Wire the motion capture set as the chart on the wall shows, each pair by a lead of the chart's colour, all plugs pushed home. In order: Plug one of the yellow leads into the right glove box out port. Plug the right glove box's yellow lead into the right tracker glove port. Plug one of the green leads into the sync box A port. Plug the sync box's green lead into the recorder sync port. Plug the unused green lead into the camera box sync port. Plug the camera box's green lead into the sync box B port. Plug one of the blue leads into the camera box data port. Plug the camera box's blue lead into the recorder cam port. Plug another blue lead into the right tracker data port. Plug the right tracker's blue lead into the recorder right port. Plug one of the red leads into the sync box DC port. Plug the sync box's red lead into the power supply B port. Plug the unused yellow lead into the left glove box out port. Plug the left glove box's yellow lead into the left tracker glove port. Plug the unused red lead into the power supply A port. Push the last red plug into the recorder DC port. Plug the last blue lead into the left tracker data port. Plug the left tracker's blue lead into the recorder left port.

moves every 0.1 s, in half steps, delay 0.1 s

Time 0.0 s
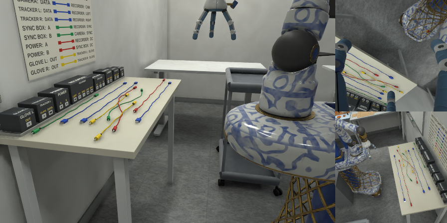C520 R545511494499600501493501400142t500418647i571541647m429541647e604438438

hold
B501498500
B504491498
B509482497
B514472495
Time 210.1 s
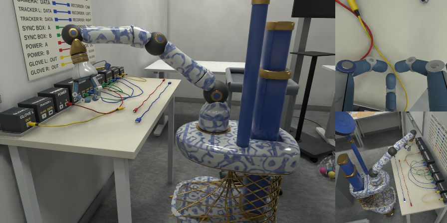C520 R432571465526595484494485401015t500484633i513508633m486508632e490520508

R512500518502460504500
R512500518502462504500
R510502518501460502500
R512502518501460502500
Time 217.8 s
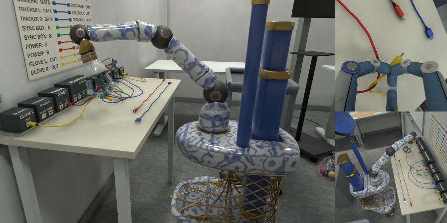C520 R440570475533593485508482402002t500490632i506503629m492506633e496514514

R491496487497538495500t500507496i495497497m509493493
R489498488495538496500
R489496488495538496500m510492492
R490498485494540494500t500507495
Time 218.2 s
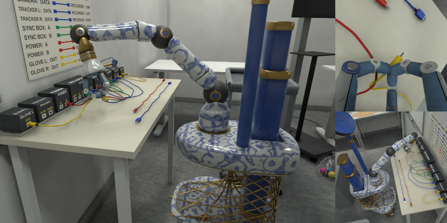C520 R438569473531592476483481403001t500491633i506503630m492506633e496514514

R491498487493540495500
R490498490491538496500
R489498488491538496500
R490498485491538496500m509493492
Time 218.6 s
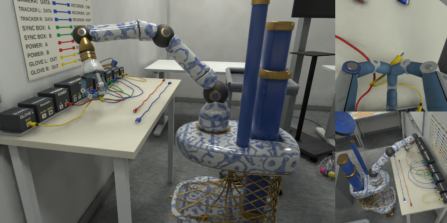C520 R435569469526589462453477415001t500491633i506503630m493506633e498512517

R491498487491538496500t500506496i496498498m508493493
R489498488491538496500i497498498m508494494
R489500488490538499500m507494494
R491500487491540500500
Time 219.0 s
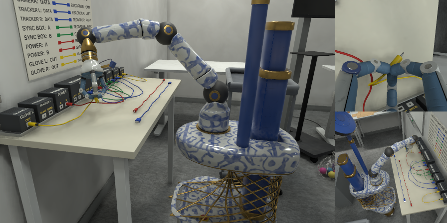C520 R433569466518586453433475430001t500491633i506503630m493506634e500510518

R491498487493540499500i496498498m508493493
R491498487493540499500t500507496i495497497m509493493
R491500487493538499500t500506496i496498497m508493493
R491500487494540501500i496498498m508493494
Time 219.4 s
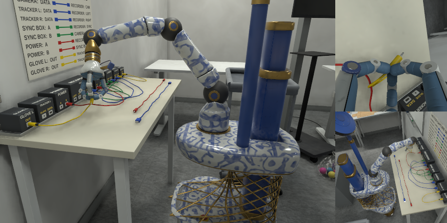C520 R430569463504583445416473453001t500491633i506503630m493506634e506506519

R490500485495540503500i497498498
R491500487496538502500t500507496i496498497m508493493
R491500487496538502500t500507495i495497496m509493492
R490500485496540502500t500508494i494497495m510492491
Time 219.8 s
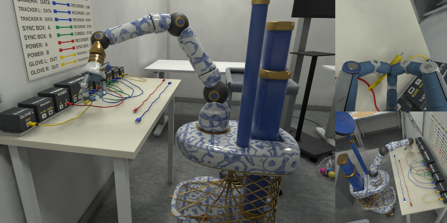C520 R428569460488581443406471479001t500491633i506503630m493506634e513501517

R490500485496540502500
R488502486498540501500
R490502485499540503500i494497496
R490500485499540503500
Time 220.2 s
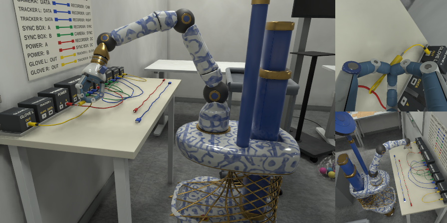C520 R425569457472580447405471507001t500491633i506503630m493506634e518498514

R490502485499540503500
R488504486499540503500
R488502486499540503500
R488502486498540501500
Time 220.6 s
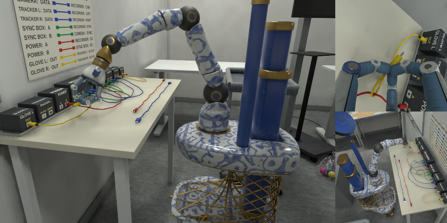C520 R422570455457579457411470534001t500491633i506503630m493506634e523495508

R488504486500540500500
R486506487501540502500
R486506487501540502500
R486508487501542502500
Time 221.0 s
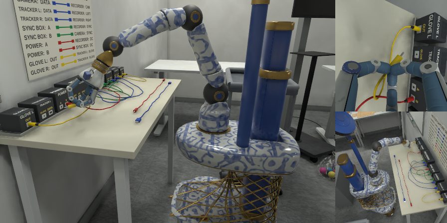C520 R419571452445579472426470561001t500491633i506503630m493506634e524495499

R485510485501542502500
R483512486501540502500
R482514487499540503500
R482516487501542502500
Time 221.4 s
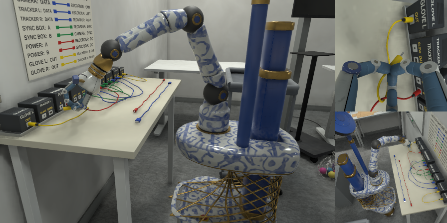C520 R416573450440579486444471577001t500491633i506503630m493506634e524497491

R483518486501542502500
R483518486501540502500
R483516489502538504500
R485514490501532502500t500507496i495497497m509493493
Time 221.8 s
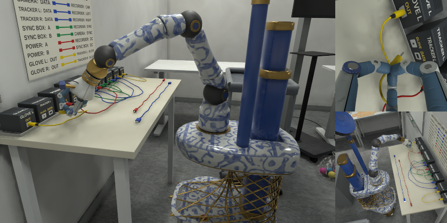C520 R412577447438578504468471590001t500491633i506503630m493506634e521502480

R491510491501524502500t500508495i494497496m510492492
R495506496t500507496i495497497m509493493
Rt500506496i496498498m508493494
hold
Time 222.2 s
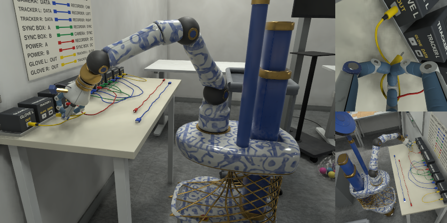C520 R410579446439578515484470594001t500491633i506503631m493507634e518507472

Rm508493493
R498500501500502500500
R489502504501502502500
R476504506502502504500
